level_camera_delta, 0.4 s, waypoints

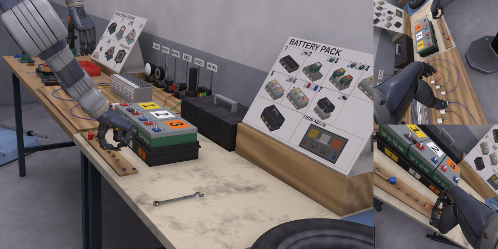R -172 482 1151, 0 100 0, 85 0 53, 5, tips 18 32 107, 18 60 108, 7 44 63, -10 42 56, -22 42 51. L -393 283 1646, -19 97 18, -69 -26 67, 85, tips 15 3 124, 21 -97 125, 4 -97 125, -12 -98 122, -27 -94 107. Base. Camera 534, 2 32 95, 100 -6 0

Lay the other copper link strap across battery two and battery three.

R503430504500500500495t501508496i501494497m500500501r500500501l500500500 L500500500500500500501t500500499i500500500m500500500r500500500l499497499 B500500500
